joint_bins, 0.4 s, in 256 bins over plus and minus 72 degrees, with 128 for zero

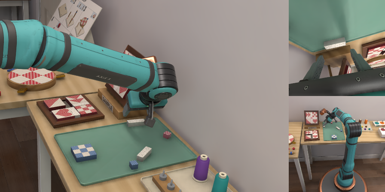R joints -29 -2 114 45 64 -94, 506 408 54, -16 63 -76, -97 -25 0, 69. Camera 366 -694 635, 13 90 -43, 99 -10 9

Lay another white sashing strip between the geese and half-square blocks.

128 128 130 129 127 126 160
